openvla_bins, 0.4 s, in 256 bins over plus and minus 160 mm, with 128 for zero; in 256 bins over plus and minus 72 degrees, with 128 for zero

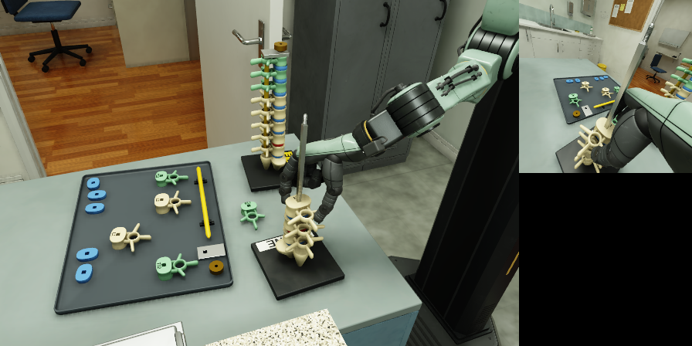R 83 60 785, -24 90 37, -78 -41 48, 35, tips 20 20 149, 19 95 151, 8 54 77, -13 51 67. Base. Camera 686, 0 -80 -60

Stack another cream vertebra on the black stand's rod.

128 128 128 128 128 128 174 128 104 126 128 148 126 128 128 135 128 126 136 128 128 128
